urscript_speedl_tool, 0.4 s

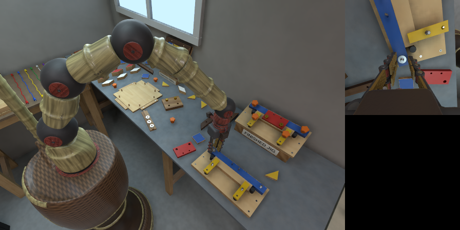R 199 762 519, 0 100 0, -89 1 -46, 30. Base. Camera 820, -1 71 70, 100 1 0

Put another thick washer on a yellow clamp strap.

speedl(in_tool([-0.031, 0.016, -0.093, 0.00, 0.00, 0.00]), a=5)
rq_move(190)
set_base([0.000, 0.000, 0.000])
